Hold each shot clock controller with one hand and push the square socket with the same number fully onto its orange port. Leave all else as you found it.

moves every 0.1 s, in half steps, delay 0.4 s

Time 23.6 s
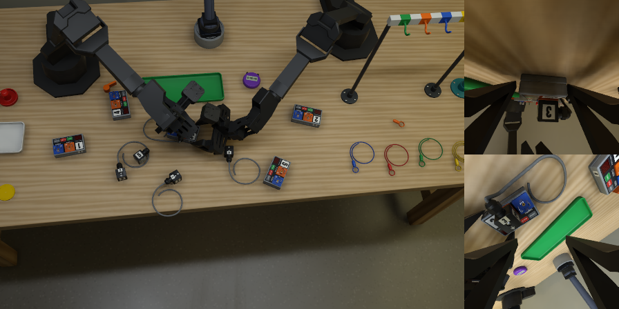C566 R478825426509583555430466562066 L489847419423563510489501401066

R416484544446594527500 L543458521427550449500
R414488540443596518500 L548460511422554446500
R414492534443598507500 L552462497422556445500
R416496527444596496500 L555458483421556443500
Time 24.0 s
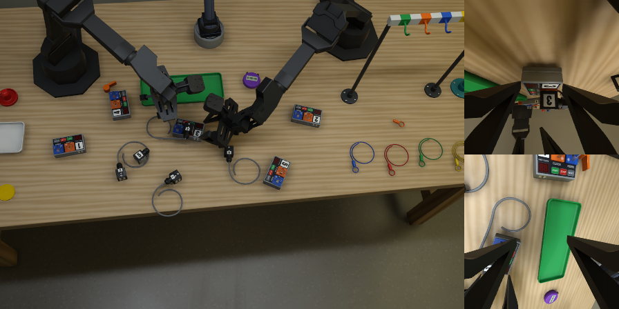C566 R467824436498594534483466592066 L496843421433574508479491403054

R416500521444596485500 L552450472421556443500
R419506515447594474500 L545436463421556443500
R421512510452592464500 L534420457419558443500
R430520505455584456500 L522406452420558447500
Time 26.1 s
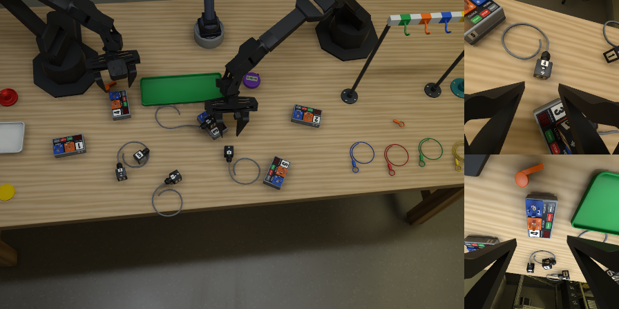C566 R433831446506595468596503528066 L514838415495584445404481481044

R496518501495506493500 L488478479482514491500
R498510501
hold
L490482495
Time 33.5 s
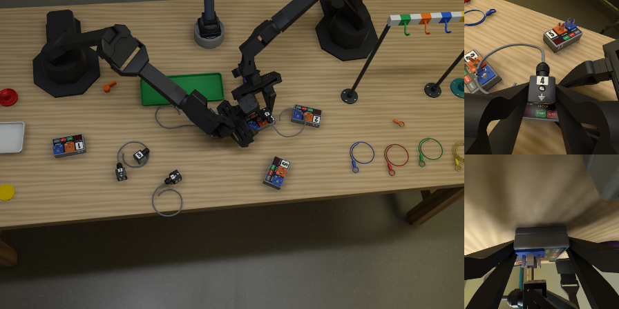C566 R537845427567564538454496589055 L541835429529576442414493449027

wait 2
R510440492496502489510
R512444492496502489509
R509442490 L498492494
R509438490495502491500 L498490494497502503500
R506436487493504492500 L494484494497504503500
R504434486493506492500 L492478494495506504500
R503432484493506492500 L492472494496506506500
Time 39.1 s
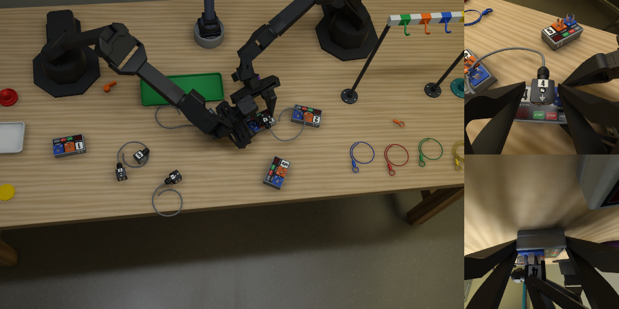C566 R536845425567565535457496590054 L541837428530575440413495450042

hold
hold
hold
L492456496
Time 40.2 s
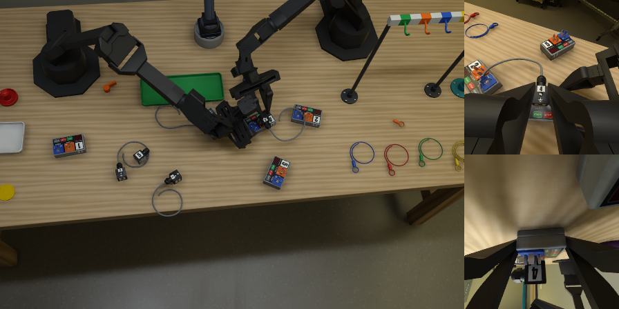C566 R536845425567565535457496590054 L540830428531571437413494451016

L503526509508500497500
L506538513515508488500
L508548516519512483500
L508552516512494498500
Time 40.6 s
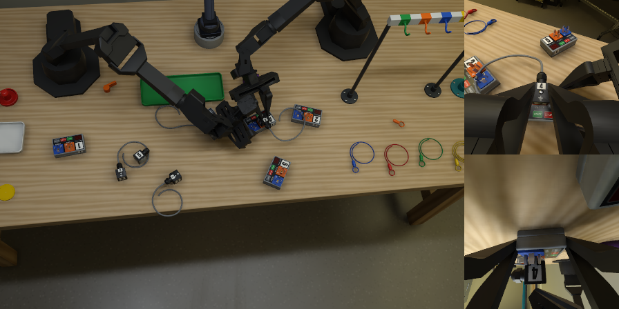C566 R536845425567565535457496590054 L540834429531572437413495451016

R510438492494502489500 L510552516503472516500
L510552516508484504500
L510552516518508485500
L508554516514502491500
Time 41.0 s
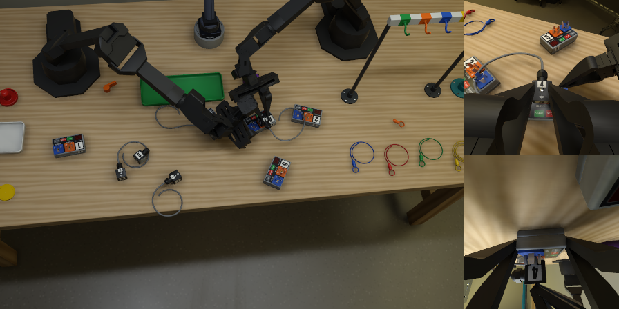C566 R536845425567565535457496590054 L540835429531572438411499454017

L508554516505482507500
L508556516508490499500
L508556516518512483500
L508556516516504490500
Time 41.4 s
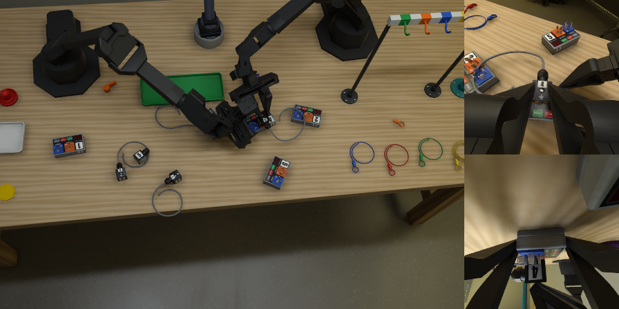C566 R536845425567565535457496590054 L540836429531573439413495450016

L508556518506484506500
L508556518510492499500
L508556518519512483500
L508554518514502491500
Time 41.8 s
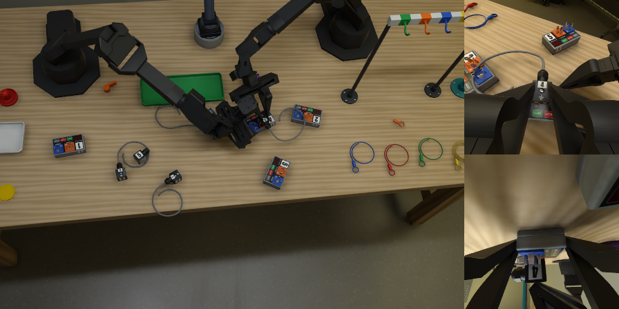C566 R536845425567565535457496590054 L540836429531572439414495450017

L508552518505480509500
L508552518505480509500
L508550518511496496500
L507550519515506488500
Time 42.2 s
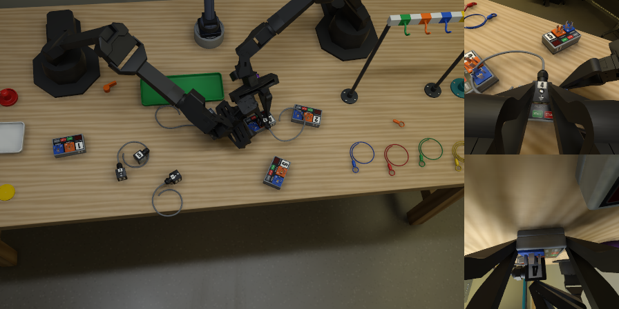C566 R536845425567565535457496590054 L540836429531573439414495450016

L507548519515506488500
hold
hold
hold
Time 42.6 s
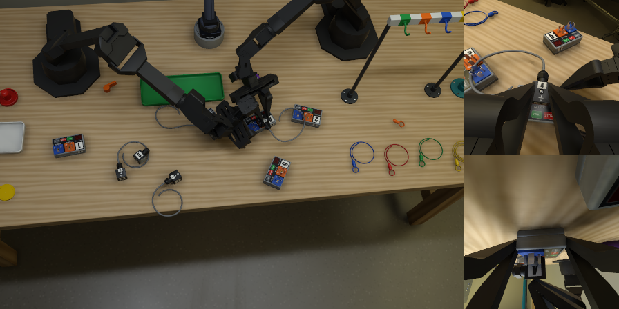C566 R536845425567565535457496590054 L540837429532573439416492447016

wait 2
L497492510503500501500
L491442503495500510500
L486416515496498514500
R510434492 L481398532502498518500
R511418490494500487500 L477390550508498523500
R511396490 L480400564515498525500
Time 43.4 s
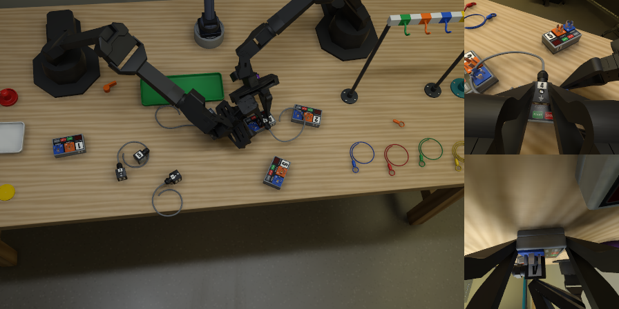C566 R536845425567565535458496590054 L540837429532573439414494449016

R511368490493500486500 L484418565516498522500
R511338490492500484500 L489434559515498520500
R505316490 L492448539
R493304486492498484500
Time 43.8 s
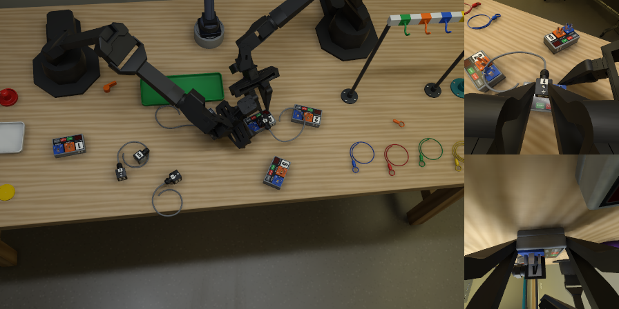C566 R536845425567565535458496590054 L539830433530576442415493448016

R473302476491498486500 L497462510499500509500
R449308463488498489500
R418330448487498492500
R392354438485498494500
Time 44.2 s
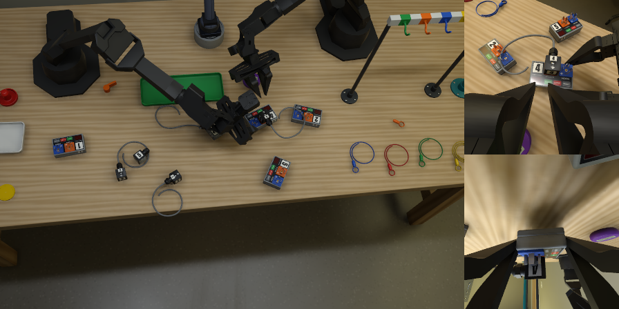C566 R536836425567565535457495590054 L538824442525583451416493446016

R369382433486500496500
R353408435487500498500
R344426440487500498500
R336438449487500498500
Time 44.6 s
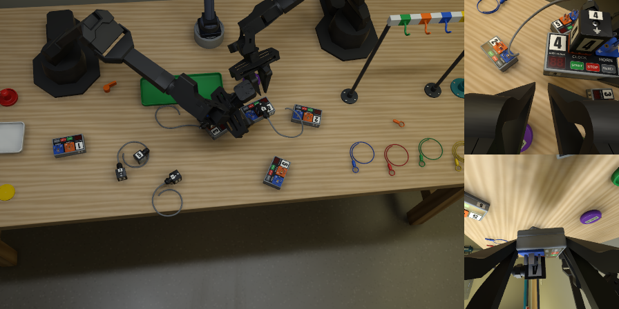C566 R529818421566566535456497590054 L538824443525584452417493445016

R331446463489500498500
R329452477490500497500
R327456490490498497500
R327462502
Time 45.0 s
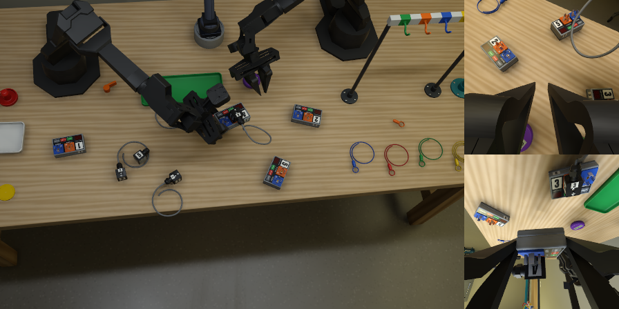C566 R509810410564569533455499589054 L538824443525584452417493445016

R327466520
R330470533496500495500
R335476550495500493500
R344484564497500492500
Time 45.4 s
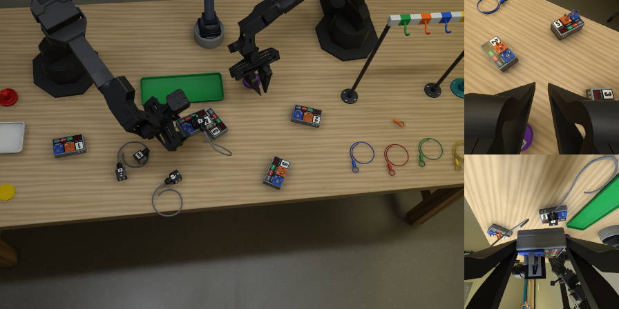C566 R483808404562572532454500589054 L538824443525584452417493445016

R358498574497500491500
R375516579498502488500
R397548576498504488500
R419578566500506487500
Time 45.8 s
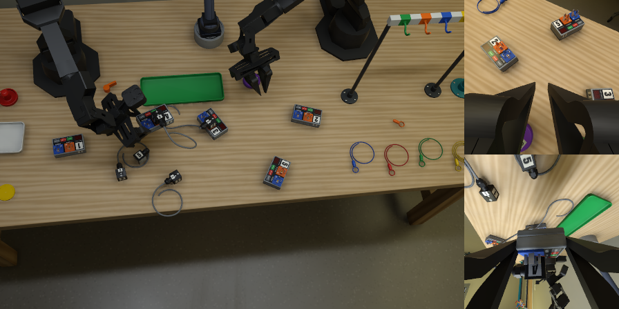C566 R456808408562571533453500588054 L538824443525584452417493445016

R442604558501506491500
R458618549502508493500
R473620539
R483612531504506499500
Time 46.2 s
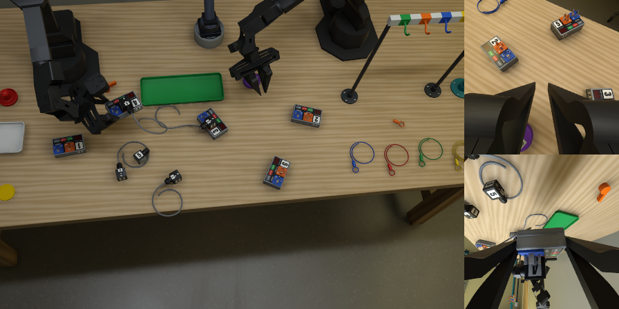C566 R435813419565568534453501588054 L538824443525584452417493445016

R492592520
R496576512503504501500
R499556504503504501500
R501540502
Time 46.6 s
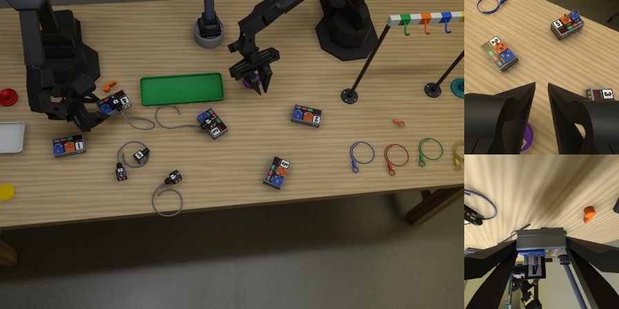C566 R427830427568565533454503589054 L538824443525584452417493445016

R501524502
hold
hold
hold
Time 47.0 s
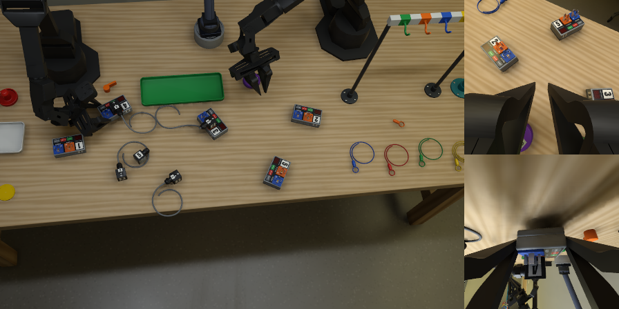C566 R426844430568566533455501589054 L538824443525584452417493445016

R502500499
hold
hold
R503496497499502498512
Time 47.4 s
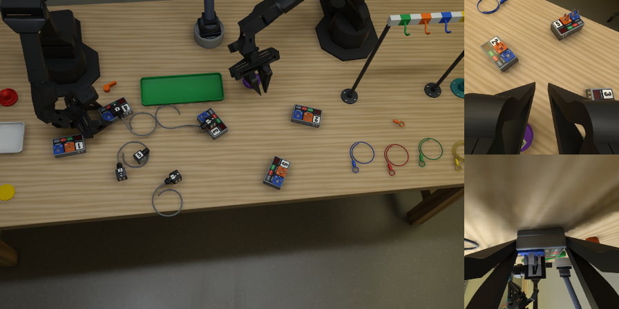C566 R426847430568566533456501590054 L538824443525584452417493445016

R504492494497500497500
R504492492
R504492492497500497500
R504488492495500498500
R501484489
R497474486493500498500
R493462481
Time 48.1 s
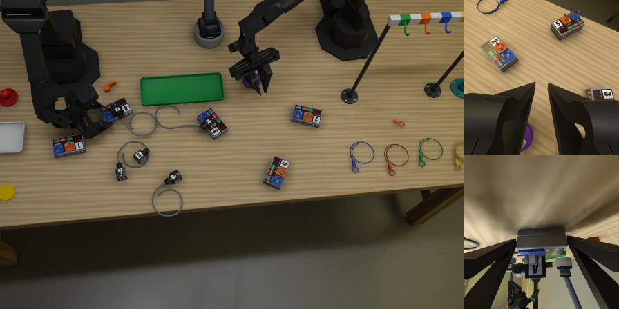C566 R426846430568565533456501590066 L538824443525584452417493445016

R490446470490500497500
R489434457
R496432438496498499500
R510438418499496503500
R535446393499494503500
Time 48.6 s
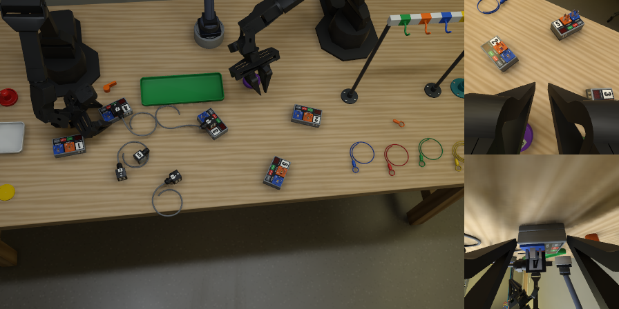C566 R426844429569565533456501590066 L538824443525584452417493445016

R561458375499492503500
R583468368497492503500
R600474368497492503478
R616476377497492503500
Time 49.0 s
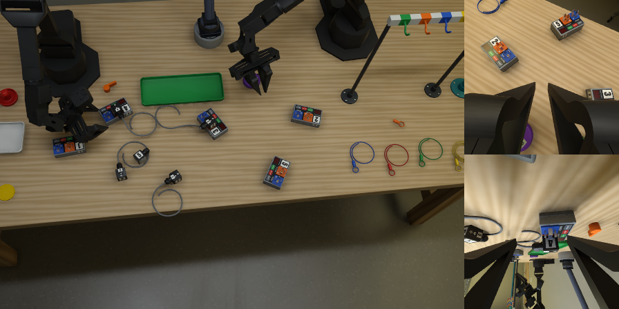C566 R425835420568565533456501590066 L538824443525584452417493445016

R630478387497492503500
R642478402496492501500
R649480417496492499500
R649486436
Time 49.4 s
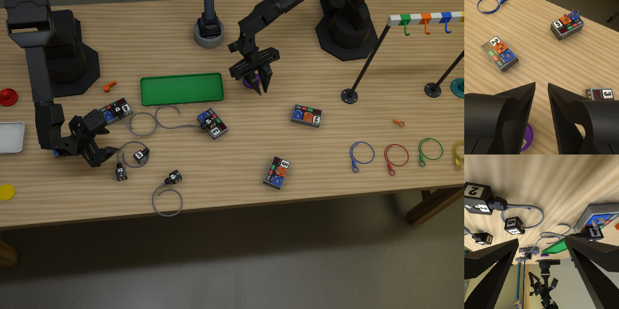C566 R437831400565567535453500588056 L538824443525584452417493445016

R642496451495494498500
R619504470
R592510483
R559512492497498499500
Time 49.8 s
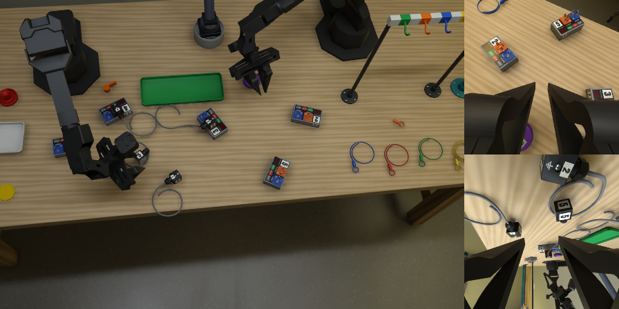C566 R458829385563569536450500587044 L538824443525584452417493445016

R534510499499498498500
R517504500
hold
hold
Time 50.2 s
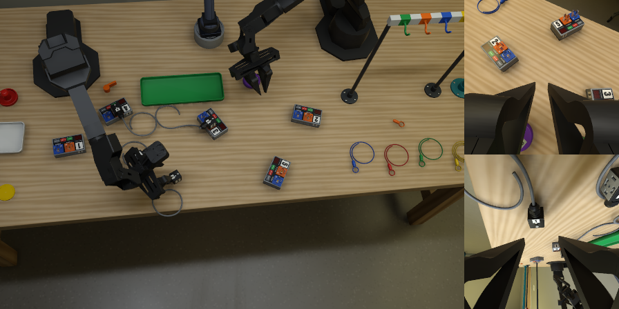C566 R475832381562569537448500585044 L538824443525584452417493445016

hold
hold
hold
hold
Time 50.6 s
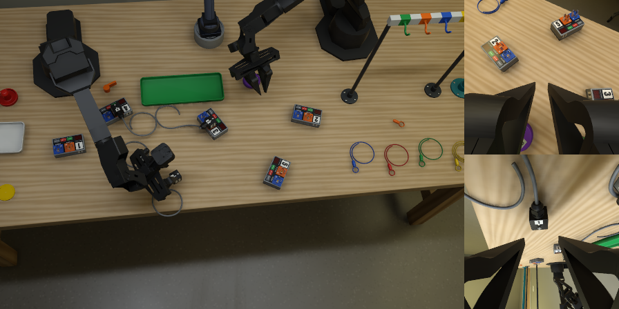C566 R477834381561569539447499585044 L538824443525584452417493445016

R509496497
R512506498
R515520499497502499500
R518530502496502499500
R518540504
R520542508
R517534507
R515524506
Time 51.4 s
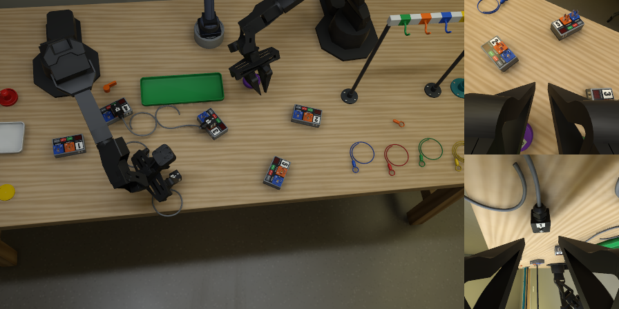C566 R478836381561569538448500585044 L538823443525584452417493445016

hold
R507502502
hold
hold
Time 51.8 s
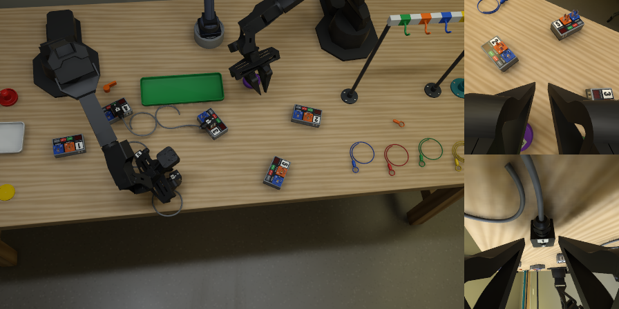C566 R480843382561570537448500585044 L538823443525584452417493445016

R504494501499502498474
hold
hold
hold
hold
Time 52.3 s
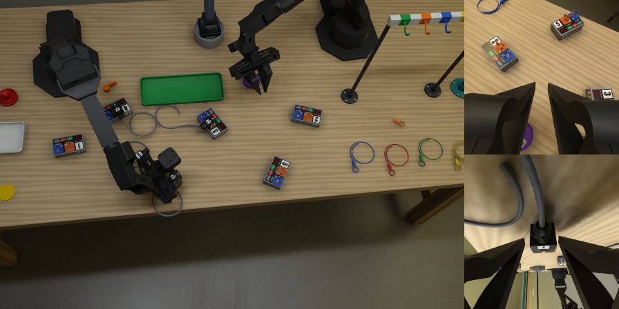C566 R481845382561570537448500585044 L538823443525584452417493445016

hold
R504486499497500499500
R509458495494500496500
R516430492490498495500
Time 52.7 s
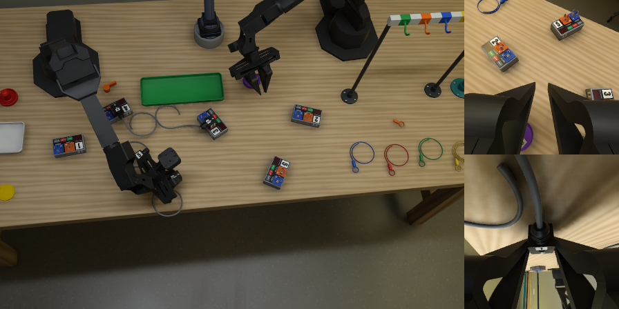C566 R481845382561570537449500586027 L538823443525584452417493445016

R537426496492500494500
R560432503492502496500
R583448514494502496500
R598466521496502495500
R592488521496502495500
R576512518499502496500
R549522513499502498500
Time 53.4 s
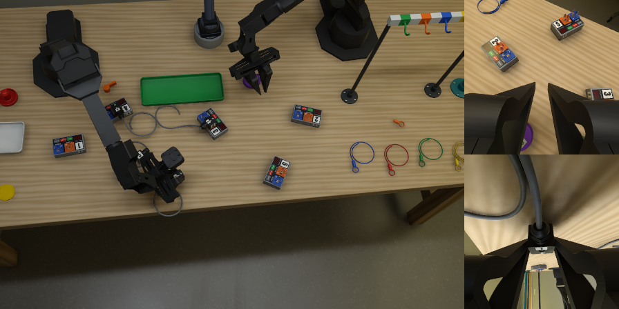C566 R484843383561570537449499586027 L538823443525584452417493445016

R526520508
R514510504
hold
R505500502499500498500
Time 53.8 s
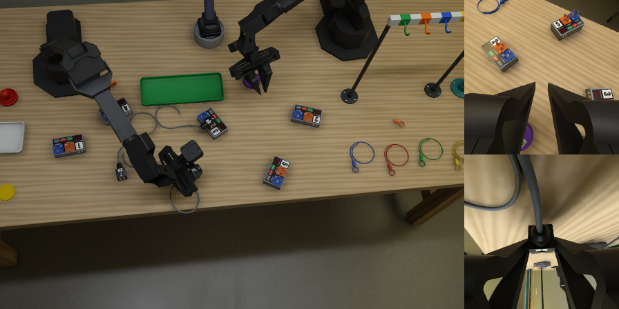C566 R497842386562570536450500587027 L538823443525584452417493445016

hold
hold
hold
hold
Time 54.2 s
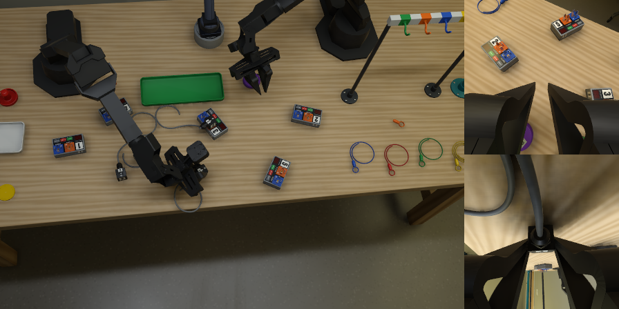C566 R499845387562570536451500587027 L538823443525584452417493445016

R505478496497500497517 L490478491498494513528
R507460491494500494500 L480486479501486521500
R507456489 L467482459505474539500
R507454489 L454480440508462554500
R507450489 L438478424512452570500
R507444489491502493500 L422478415514444584500
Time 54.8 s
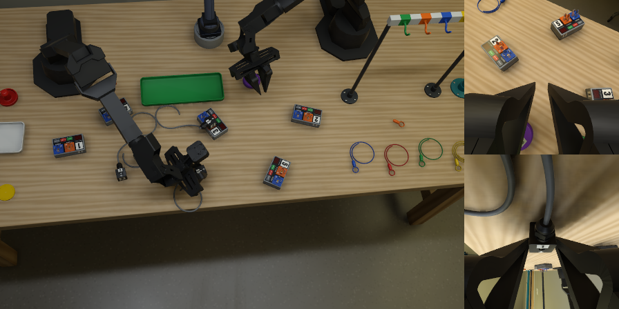C566 R499845387562570536451500587036 L538823443524585452417492444016

R504430486 L404490412519440591500
R498412482489500491500 L393502412522440594500
R485394474 L388512409524438593500
R467380467488500489522 L391514404524436593500
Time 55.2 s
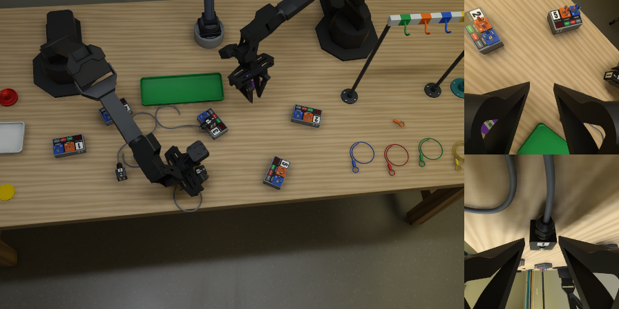C566 R500844387562569536451500587044 L531822435508591460435475428036

R438386460489502491500 L401512397524434593500
R408400455490502495500 L414506386524430593500
R377422449490502497500 L434500375522428590500
R356440446491504499500 L451498371522430583500
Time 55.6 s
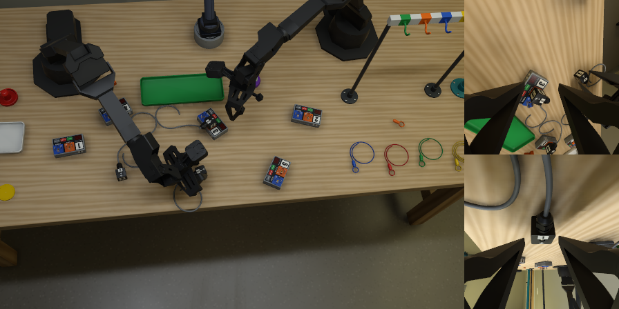C566 R498840386562570536451500587045 L515825423474592469479464409044

R341450449 L467500380518438570500
R334452456490506497500 L479506395513448557500
R330454468490506497500 L484506423507464540500
R330454478492508496500 L486504448503478527500
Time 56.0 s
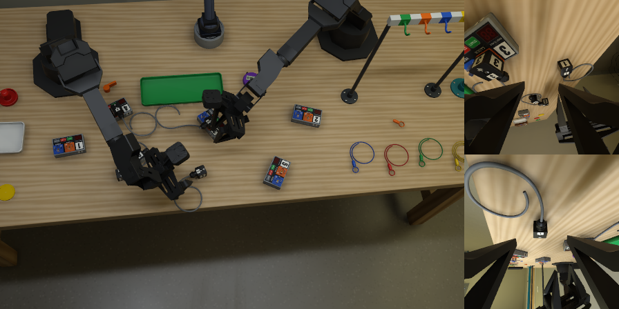C566 R484833380563570535451501587066 L502829406446577466529479407044

R330454491 L489494468
R329456502494508496500 L493486481499494509500
R329456514494508496500
R331458525494508496500
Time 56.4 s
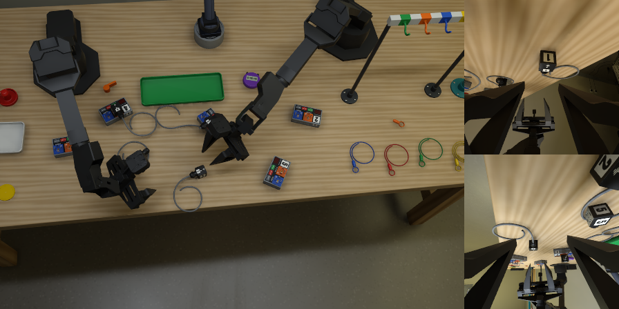C566 R458833373563570533453501588066 L499833392436564456556499417044

R333458538495508493500
R337458550495508491500
R342458563497510491500
R348458574496510489500
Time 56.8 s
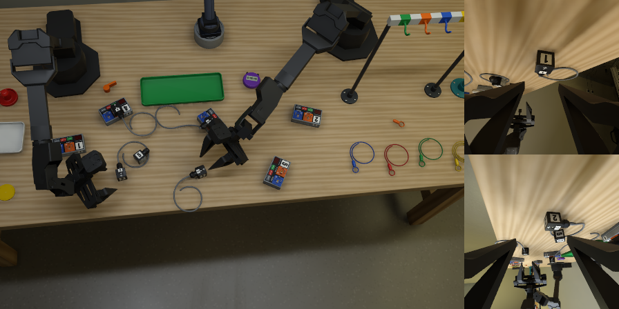C566 R432832374565569531456500590066 L498835390436562456558502418044

R362464584496510489500
R382470587494510487500
R410482577494510489500
R441492563494510494500
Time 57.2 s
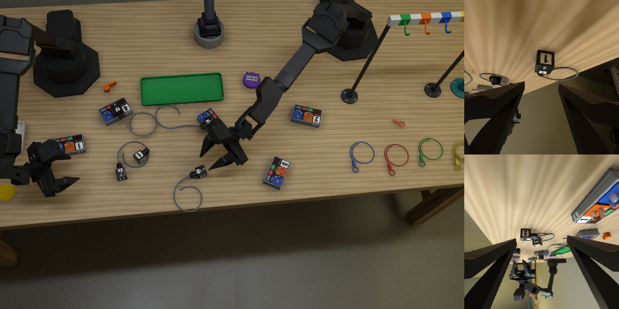C566 R407830382570565530460501592066 L498835390436562455558502419044

R468506543496508495500
R488514527499504496500
R498510511499502498500
hold
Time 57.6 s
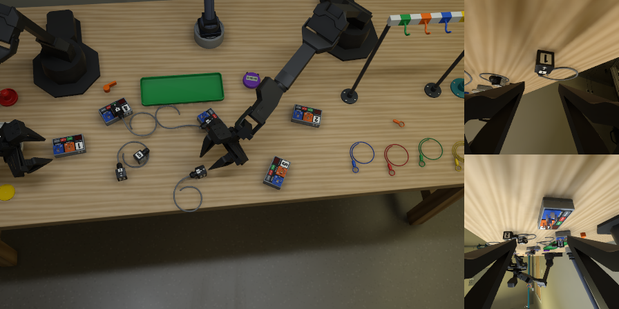C566 R389830394576560526465503594066 L498835390436562455558502419044

hold
hold
hold
hold
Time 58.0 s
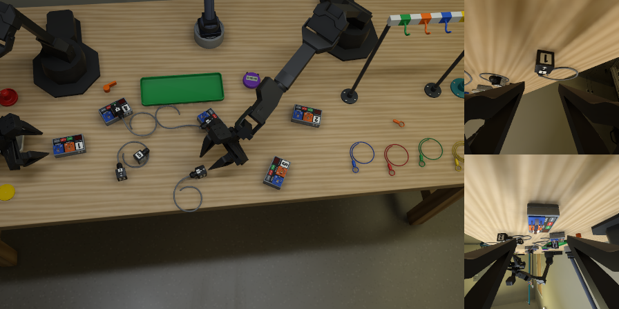C566 R387832399578558525467503594066 L498835390436562455558502419044

hold
R504506501 L496482489497504503500
R509512501 L494488487496508501500
R516526505 L492500484496514501500
R523538507500502500500 L490510482498518501500
R527550510 L486518479498518501500
R527556510 L485522480499516503500
R525552510500502500500 L480518484497510503500
R522544509 L479512488
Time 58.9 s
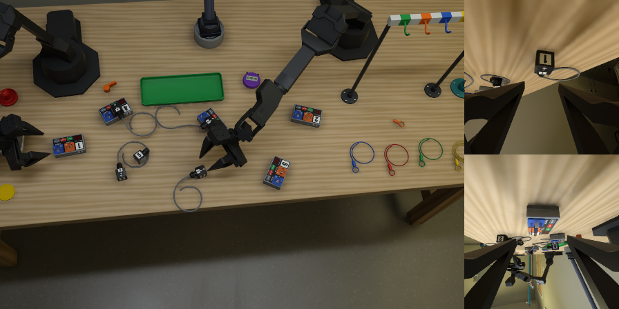C566 R387834399577558525467503594066 L497836390434562458555501416044

R519532506501502502500 L482502489
R515522506 L483494493
R511512502 L485486494
R507506502499500498479 L488480496495500504474
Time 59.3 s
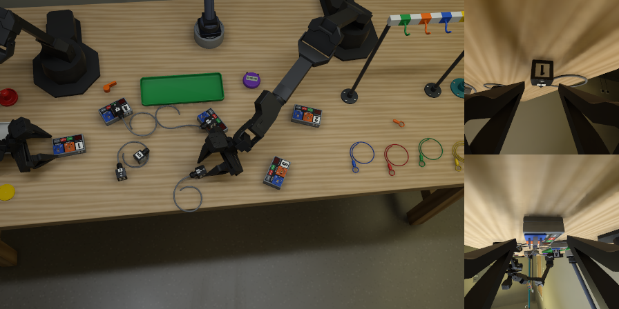C566 R391842401577558524468503595066 L495843388431563464547501412044

hold
L492476496
hold
hold
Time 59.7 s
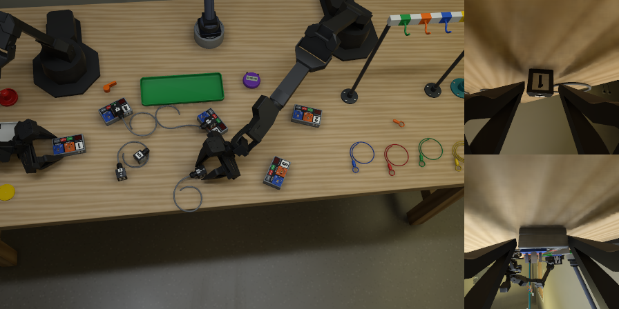C566 R393846402577559524469502595066 L494846387431563464546501411044

L492478496497500503500
R502496499 L492470496
R500478494496500501500 L490436495494502506500
R500454487492500503500 L490396495491502510500
